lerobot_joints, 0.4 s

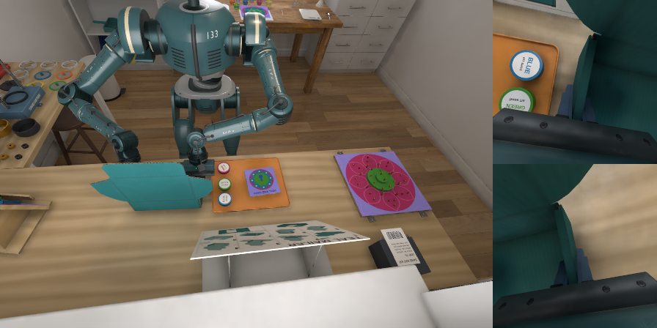R joints 45 48 -63 106 39 -72 54, 511 -227 27, 46 0 -89, 0 -100 -1, 9. L joints 73 14 -99 92 43 -75 88, 506 3 30, 48 1 -88, 0 -100 -1, 9. Torso joints 361. Base. Camera 929 102 774, -59 9 -80, 7 100 6
{"right_j1.pos": 45.0, "right_j2.pos": 48.2, "right_j3.pos": -63.0, "right_j4.pos": 105.6, "right_j5.pos": 38.7, "right_j6.pos": -72.0, "right_j7.pos": 54.5, "right_grip.pos": 8, "left_j1.pos": 72.8, "left_j2.pos": 14.4, "left_j3.pos": -99.0, "left_j4.pos": 91.9, "left_j5.pos": 43.4, "left_j6.pos": -75.2, "left_j7.pos": 87.6, "left_grip.pos": 8, "t1.pos": 361.3, "forward.pos": 0.0, "left.pos": 0.0, "turn_left.pos": 0.0}

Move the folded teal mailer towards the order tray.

{"right_j1.pos": 44.5, "right_j2.pos": 47.5, "right_j3.pos": -63.6, "right_j4.pos": 104.8, "right_j5.pos": 37.2, "right_j6.pos": -71.7, "right_j7.pos": 54.9, "right_grip.pos": 0, "left_j1.pos": 72.0, "left_j2.pos": 14.8, "left_j3.pos": -98.9, "left_j4.pos": 91.7, "left_j5.pos": 42.9, "left_j6.pos": -73.6, "left_j7.pos": 87.7, "left_grip.pos": 0, "t1.pos": 361.3, "forward.pos": 0.1, "left.pos": 0.0, "turn_left.pos": 0.0}
